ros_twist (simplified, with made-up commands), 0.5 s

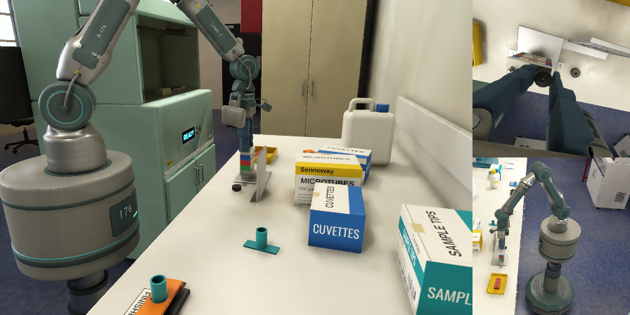R 471 223 118, 1 0 -100, -12 -99 0, 28. Camera 626 -776 399, -17 94 -30, 98 18 -1

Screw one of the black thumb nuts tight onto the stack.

twist: {linear: {x: -0.021, y: 0.019, z: 0.000}, angular: {x: 0.00, y: 0.01, z: -2.00}}
gripper: {position: 0.019}
